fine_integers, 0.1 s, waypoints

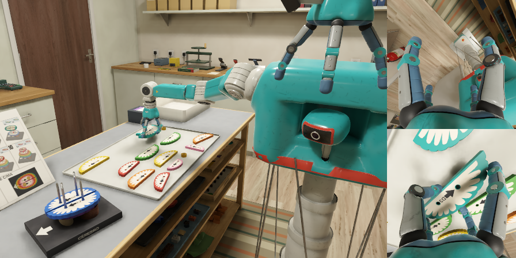R -186 -780 54, -1 0 -100, -8 100 0, 49, tips 0 -31 122, 81 0 119, 0 31 122, -84 0 118. L 417 -19 477, 0 0 -100, 0 -100 0, 126, tips 0 73 123, 73 0 123, 0 -73 123, -73 0 123. Base. Camera 895 -16 550, -84 -41 -35, -44 90 1
-18580,-77965,5390,1316,-31315,69,4862,0,-3127,12185,8084,0,11916,0,3075,12160,-8414,0,11811,41716,-1854,47740,31385,-11,7,12610,0,7272,12312,7279,0,12308,0,-7278,12309,-7280,0,12308,0,0,0

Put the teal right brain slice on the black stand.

-13464,-77459,7946,3712,-31110,30,3412,0,235,10310,7486,0,12219,0,-1300,9195,-8481,0,11786,41861,-1858,47689,31406,-3,7,12610,0,7273,12311,7279,0,12308,0,-7278,12309,-7280,0,12308,39,-10,0
